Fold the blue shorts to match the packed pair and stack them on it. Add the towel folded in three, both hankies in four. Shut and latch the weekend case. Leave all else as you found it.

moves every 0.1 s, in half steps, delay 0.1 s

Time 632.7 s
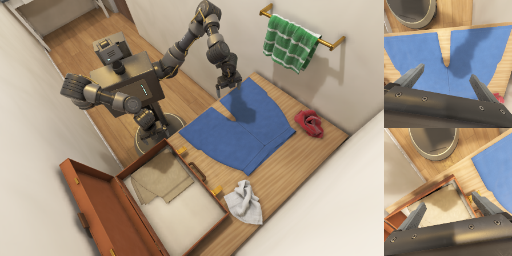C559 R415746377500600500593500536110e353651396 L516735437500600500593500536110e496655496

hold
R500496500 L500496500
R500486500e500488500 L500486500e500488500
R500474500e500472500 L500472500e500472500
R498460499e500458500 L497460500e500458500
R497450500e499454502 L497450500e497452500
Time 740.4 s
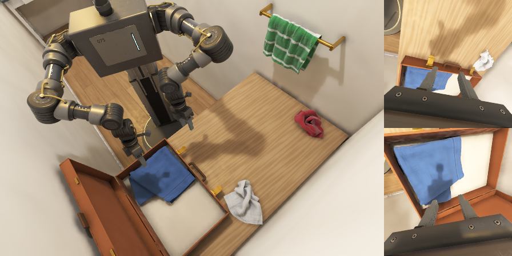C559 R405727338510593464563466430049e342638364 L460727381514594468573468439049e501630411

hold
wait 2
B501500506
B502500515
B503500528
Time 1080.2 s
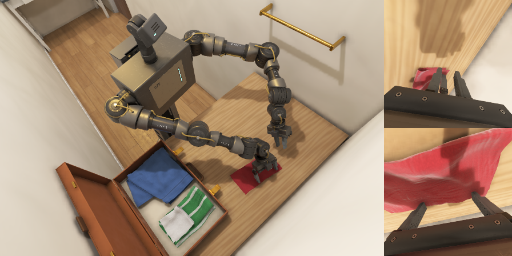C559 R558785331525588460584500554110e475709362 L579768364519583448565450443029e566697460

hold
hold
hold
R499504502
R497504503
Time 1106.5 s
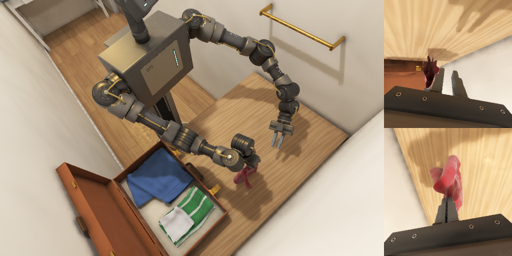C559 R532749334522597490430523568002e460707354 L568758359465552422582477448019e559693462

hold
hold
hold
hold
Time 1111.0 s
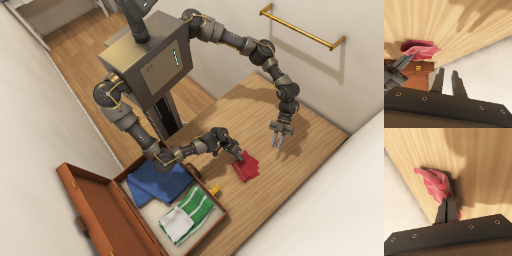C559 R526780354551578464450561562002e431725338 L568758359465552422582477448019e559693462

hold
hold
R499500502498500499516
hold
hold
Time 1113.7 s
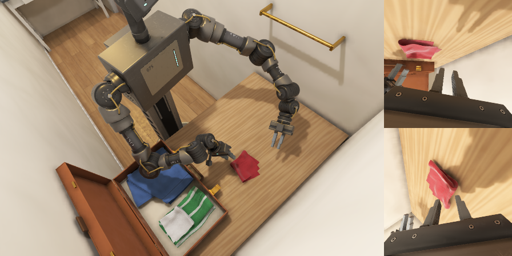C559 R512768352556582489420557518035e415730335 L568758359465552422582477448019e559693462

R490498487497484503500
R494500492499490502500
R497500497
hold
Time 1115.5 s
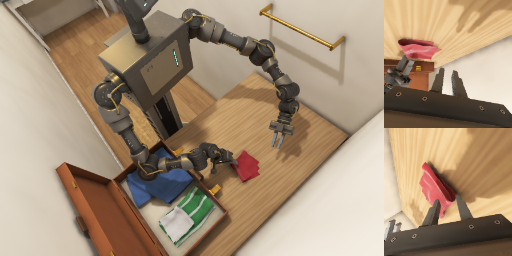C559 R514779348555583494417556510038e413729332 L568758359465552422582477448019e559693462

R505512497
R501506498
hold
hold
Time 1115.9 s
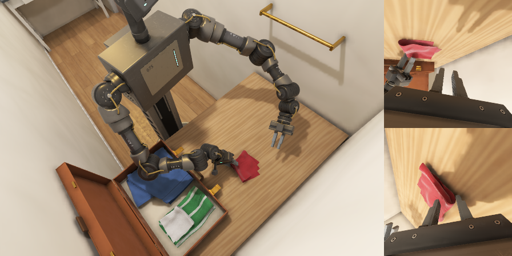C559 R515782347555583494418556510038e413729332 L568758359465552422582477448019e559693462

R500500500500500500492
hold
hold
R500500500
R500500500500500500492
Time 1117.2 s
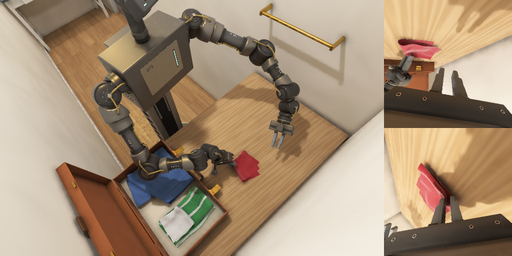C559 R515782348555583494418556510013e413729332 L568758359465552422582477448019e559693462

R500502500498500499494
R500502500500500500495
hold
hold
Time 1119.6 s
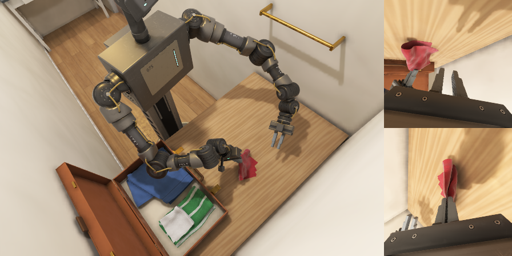C559 R524764346552585494416553510002e427723332 L568758359465552422582477448019e559693462

R518448497499500510500e564448496
R517446499501500511500e564432483
R513444500500500513500e561402460
R508450499498500512500e551390452
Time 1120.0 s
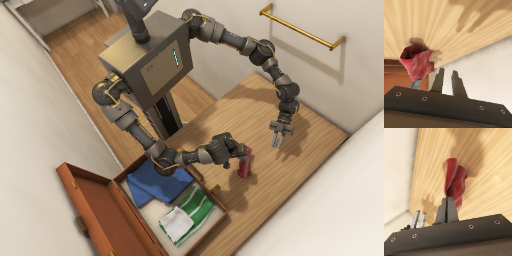C559 R527753345546588494412547510002e439713331 L568758359465552422582477448019e559693462

R504456495499500510500e539396457
R500468497501500508500e526424472
R500474500500500506500e519446484
R500486500e511470493
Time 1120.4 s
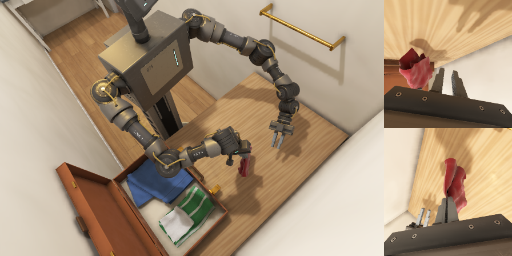C559 R528746345541591493410542510002e447694323 L568758359465552422582477448019e559693462

hold
hold
hold
hold
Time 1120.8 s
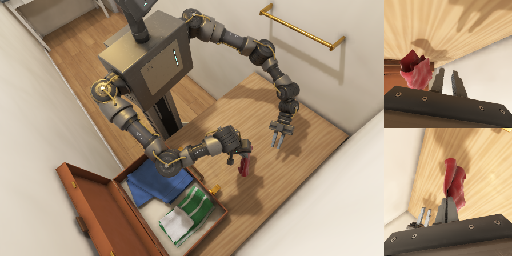C559 R528744345540591493409541510002e448690322 L568758359465552422582477448019e559693462

hold
hold
hold
R499494502 L500494500
R499482502e502484501 L500482500e503482503
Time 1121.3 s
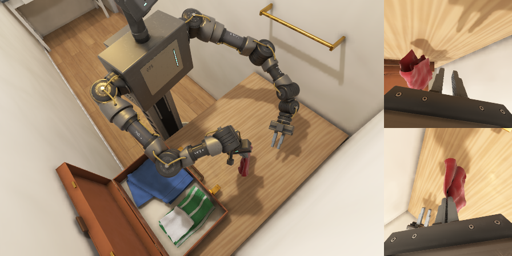C559 R529744345540591493409541510002e448690322 L568758359465552422582477448019e559693462

R500466500e502466501 L500466500e502466501
R500452500e503452500 L499450502e502452501
R497442500e503446500 L499442502e503448505
R499446502e503450500 L500446500e502450504
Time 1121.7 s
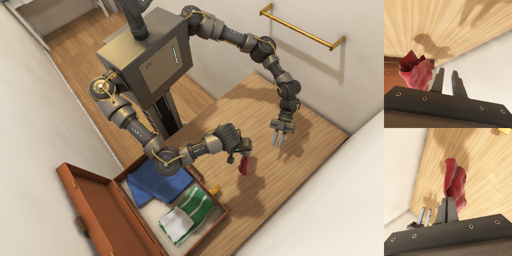C559 R529738345540591493409541510002e449684322 L568752359465552422582477448019e559688463

R500452500e502454501 L500454500e500454500
R500458500e502454501 L500458500e498456499
R500456500e500454500 L500456500e500456500
R500456500e500454500 L500454500e500456500
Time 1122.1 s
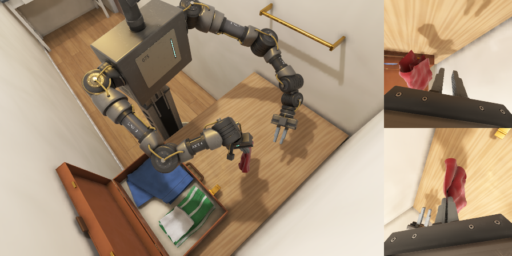C559 R528728345540591493409541510002e449675322 L568742359465552422582477448019e559678463

R499456502e500456500 L499454502e500456500
R499460502e499458502 L500460500e498456499
R498472499e497468503 L500472500e497464495
Re499484502
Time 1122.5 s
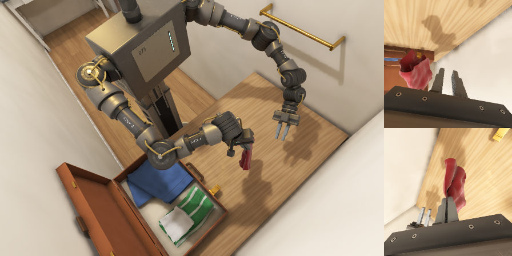C559 R528719345540591493409541510002e449666322 L568733359465552422582477448019e560669463

hold
hold
hold
hold
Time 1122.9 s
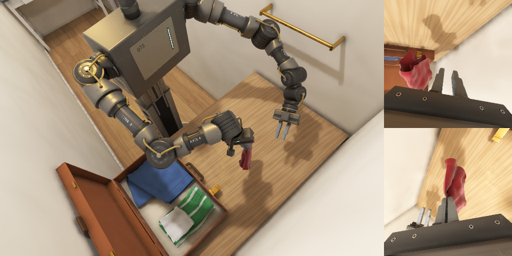C559 R528718345540591493409541510002e448664322 L568732359465552422582477448019e559667462

R499498502
B498500497
B493500485
B486500467
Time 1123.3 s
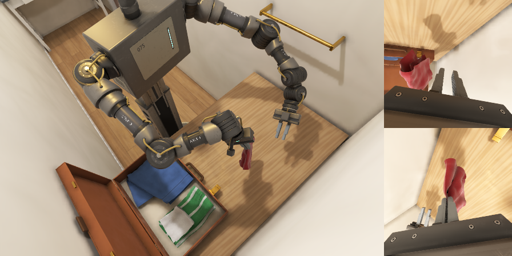C559 R528718345540591493409541510002e448664322 L568732359465552422582477448019e559667462

L494496498 B479501450
R488496498 L490494497 B474501439
B471502433
R494498500500502500500 L494498500 B471502435
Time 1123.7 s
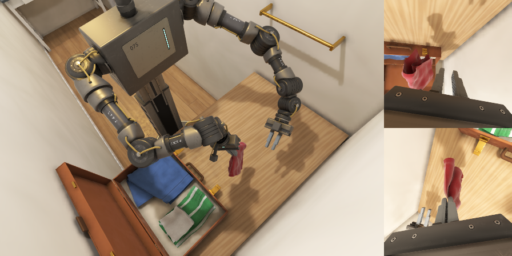C559 R509718337539591488411540521002e427664325 L551732346455552427575477438019e555667449

R502498501 B474501442
B479501456
B487500471
R507502501 L507502501
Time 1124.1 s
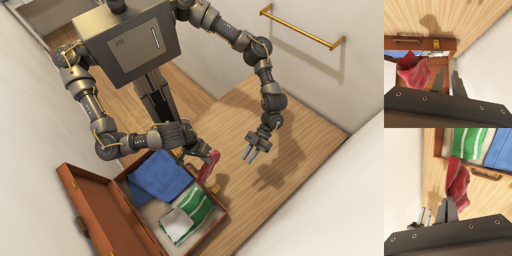C559 R481718331536591481416541536002e399664333 L524732333444552436563477426019e546667434

L507502501
hold
hold
hold
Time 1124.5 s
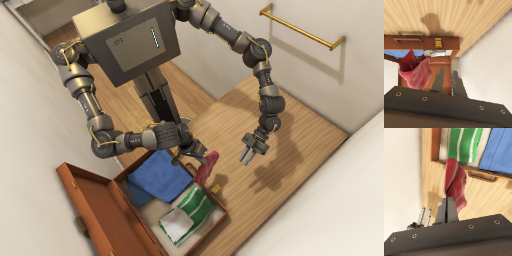C559 R479718331536591481417540538002e396664334 L522732332443552437562477425019e545667433

hold
R499498502 L497498500
hold
hold
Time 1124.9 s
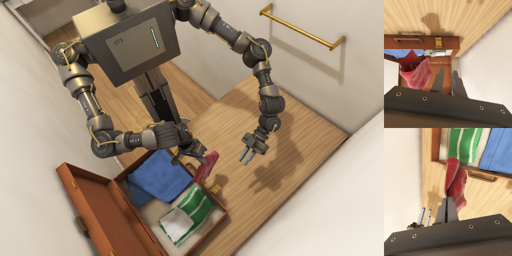C559 R479718331536591480417541538002e396664334 L521732332443552437562477425019e545667433

hold
hold
hold
hold
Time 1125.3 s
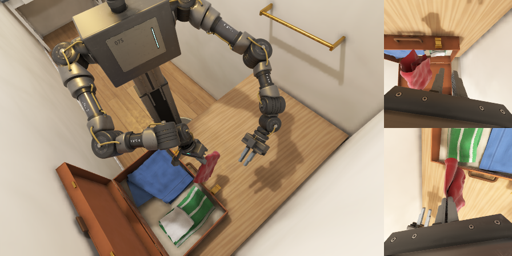C559 R479718331536591481417540538002e396664334 L521732332443552437562477425019e545667433

hold
hold
Re498492496
Re496470486
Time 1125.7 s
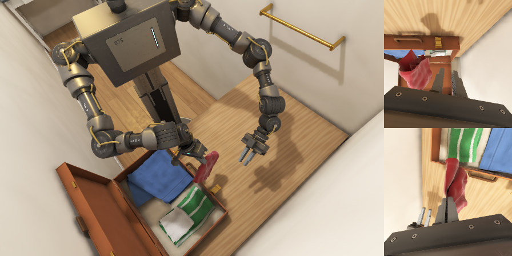C559 R479718331536591481417540538002e396664334 L521732332443552437562477425019e545667433

Re495448478
Re498432475
Re498432477
Re504428483
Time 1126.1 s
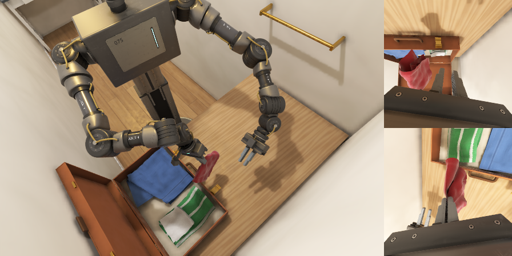C559 R479718331536591480417541538002e396655331 L521732332443552437562477425019e545667433

Re508430488
Re514424493
Re517426499
Re520426504
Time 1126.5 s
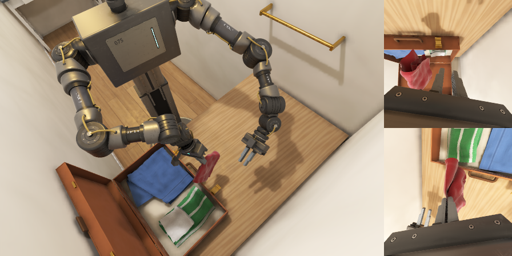C559 R479718331536591480417541538002e397641328 L521732332443552437562477425019e545667433

Re522428508
Re524428512
Re527430518
Re529432522
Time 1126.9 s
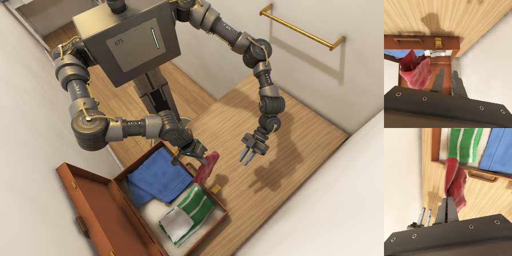C559 R479718331536591480417541538002e401627330 L521732332442552437562477425019e545667433

Re526456519
hold
hold
hold
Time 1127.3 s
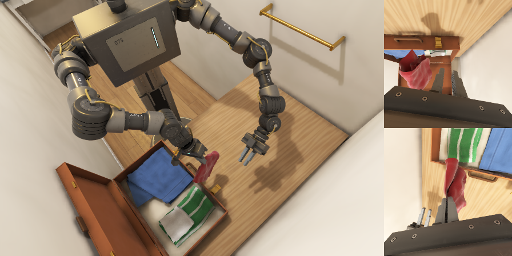C559 R479718331535591480417540538002e406617333 L521732332443552437562477425019e545667433

hold
R499500492498498499500
R500500482498496499500e487508491
R500500466498494499500e473522482
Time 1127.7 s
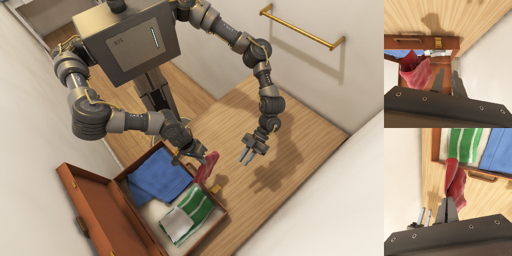C559 R479718330536591480417541538002e406617333 L521732332443552437562477425019e545667433

R499500452498492496500e472520481
R498502443497490495500
R499502436495488493500e470518483
R500504435495486496500e466532481
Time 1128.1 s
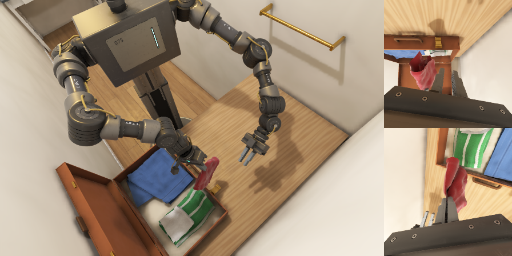C559 R479718322539590481416543533002e401620330 L521732332443552437562477425019e545667433

R498504435497486495500e472528484
R498504435495488493500
R499504433495488493500
R497508432495486493500
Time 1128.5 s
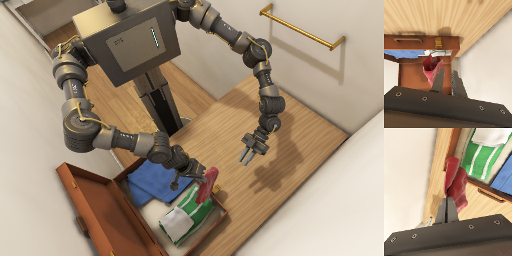C559 R479719309544588482415547524002e395625327 L521732332443552437562477425019e545667433

R499508431495486493500
R497514429495488493500
R499516431496488492500
R498524443496488492500e497546500
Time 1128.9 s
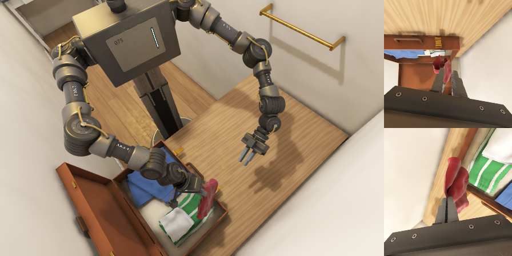C559 R478721295549586484415551514002e393630326 L521732332443552437562477425019e545667433

R499528457495490493500e497550503
R499538476e504546508
R499542486e512540510
R501540496
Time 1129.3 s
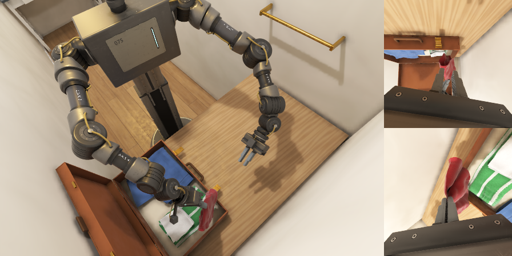C559 R478727285553583486417555507002e393639326 L521732332443552437562477425019e545667433

R500532497
R500518500
hold
hold
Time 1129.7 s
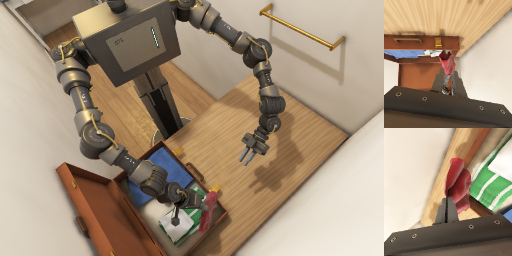C559 R478733285553583485417555507002e396645328 L521732332443552437562477425019e545667433

hold
hold
hold
hold
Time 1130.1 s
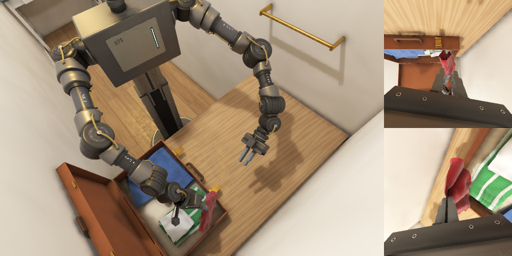C559 R478733285553583485417555507002e396645328 L521732332443552437562477425019e545667433

R501508496
R504516493
R505528494
R505530494
R500532500
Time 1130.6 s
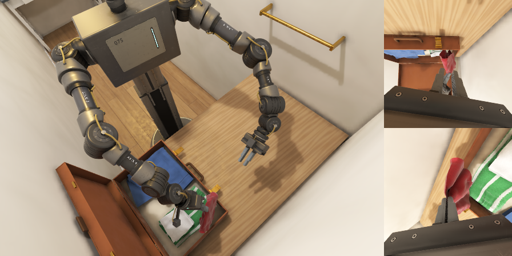C559 R479736284553583485417555507002e398648330 L521732332443552437562477425019e545667433

R492528504
R474524512
R459518518
R452514520
